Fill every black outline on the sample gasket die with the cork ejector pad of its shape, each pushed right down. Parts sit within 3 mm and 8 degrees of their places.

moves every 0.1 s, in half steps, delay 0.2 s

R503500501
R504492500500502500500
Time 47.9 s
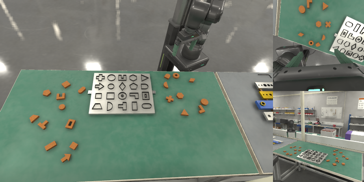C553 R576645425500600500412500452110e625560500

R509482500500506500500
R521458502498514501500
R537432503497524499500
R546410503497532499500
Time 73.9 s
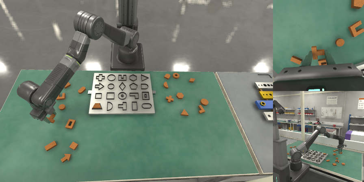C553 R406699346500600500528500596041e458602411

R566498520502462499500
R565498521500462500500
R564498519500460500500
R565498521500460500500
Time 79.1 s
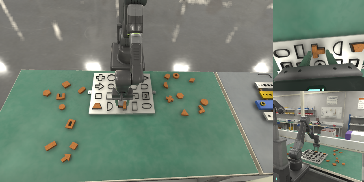C553 R496703373500600500400500495049e506575432

R503498501
R501498502500500500463
hold
hold
hold
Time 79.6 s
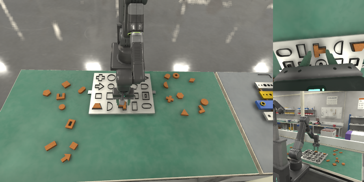C553 R497703373500600500400500495049e506574433

hold
hold
hold
R501508502
R501516502
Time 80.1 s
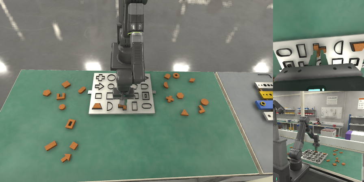C553 R497702373500600500400500495012e506574433

R498516501
R498516501
R498520501
R498526501
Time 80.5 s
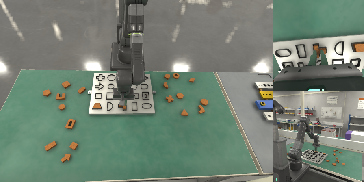C553 R497704373500600500400500495012e506575432

R498532501
R499538503
R499538503
hold
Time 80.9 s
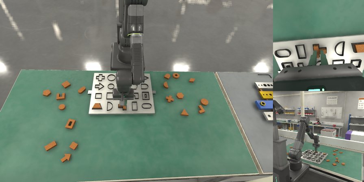C553 R497705373501600500400501495012e506575431

hold
R498518501
R497504499501500502540
R490484492500498500540
R477466478498494501540
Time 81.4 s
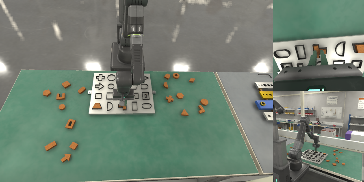C553 R497706373500600500400500495012e506575431

R457466454496488502540
R439480433494482501540
R427494421493480499500
R422498417493478499500
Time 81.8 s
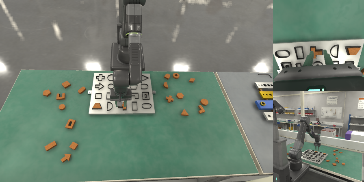C553 R494701369500600499400500492034e504575431

R422500417493478499500
R422500417493478499500
R422498417493478499500
R424498416492478497500
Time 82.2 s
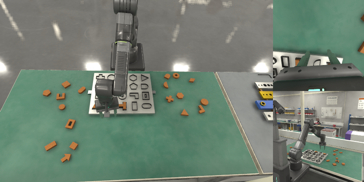C553 R476700350502600494403500474063e496582421

R424498416492478497500
R424498416492478497500
R425498418493478499500
R425498418492478497500
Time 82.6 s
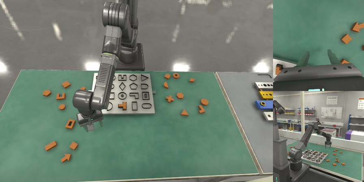C553 R459700331506599490409501458063e486592410

R425498418492480497500
R429500420492480497500
R440502431492482497500
R450502444495486498500
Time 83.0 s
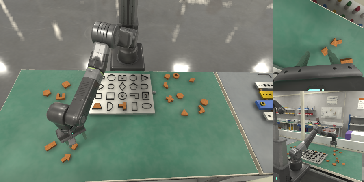C553 R443700313510599487417501444063e476608399

R468500464497490499500
R485500482
R495498494
R500498500498500501500
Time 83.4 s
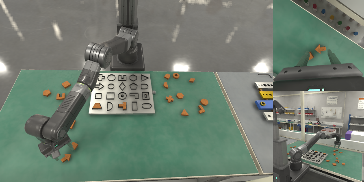C553 R431701301513598485424501435063e468628390

hold
hold
hold
hold
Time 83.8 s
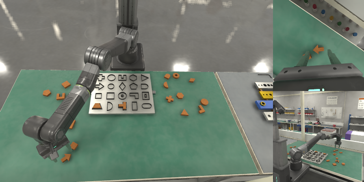C553 R431701300513598485424500435063e467630390

R503502501501500502500
R504510500503498503500
R504524500507498506500
R505534502508498507500
R503536503
